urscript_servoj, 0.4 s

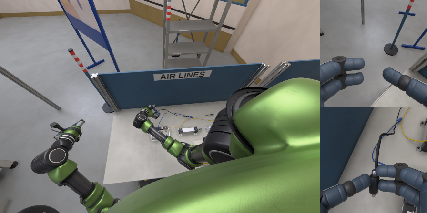R joints -28 -1 101 -57 -73 -166, 504 -203 199, 10 -72 -68, -99 -4 -10, 7, tips 0 -12 127, 12 12 130, -12 12 130. L joints 18 -11 144 36 -78 86, 506 310 400, 74 34 -57, 42 -91 0, 24, tips 0 21 129, 12 -20 130, -12 -20 130. Torso joints 816. Base. Camera 96 -30 949, 49 -24 -84, -44 -90 0
servoj([-0.4906, -0.0236, 1.7706, -0.9973, -1.2656, -2.8942]) # right
rq_move(242) # right
set_thumb([0.000, -0.012, 0.127]) # right
set_index([0.012, 0.012, 0.130]) # right
set_middle([-0.012, 0.012, 0.130]) # right
servoj([0.3213, -0.1959, 2.5164, 0.6224, -1.3542, 1.5013]) # left
rq_move(207) # left
set_thumb([0.000, 0.021, 0.129]) # left
set_index([0.012, -0.020, 0.130]) # left
set_middle([-0.012, -0.020, 0.130]) # left
set_torso([0.816])
set_base([0.000, 0.000, 0.0000])

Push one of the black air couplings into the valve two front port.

servoj([-0.8187, -0.0159, 1.5118, -1.2679, -1.5190, -2.8166]) # right
rq_move(255) # right
set_thumb([0.000, -0.006, 0.125]) # right
set_index([0.012, 0.007, 0.128]) # right
set_middle([-0.012, 0.006, 0.127]) # right
servoj([0.3215, -0.1959, 2.5164, 0.6234, -1.3542, 1.5009]) # left
rq_move(206) # left
